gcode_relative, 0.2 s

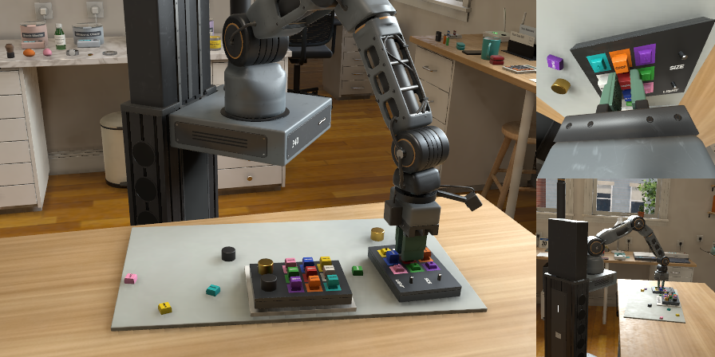R 489 -265 851, 0 0 -100, 58 -82 0, 17. Base. Camera 664 -1269 1392, -38 84 -38, 91 41 1

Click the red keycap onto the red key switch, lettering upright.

G91 G1 X1.1 Y-0.5 Z1.1 A0.0 B0.0 C0.0 S0.1
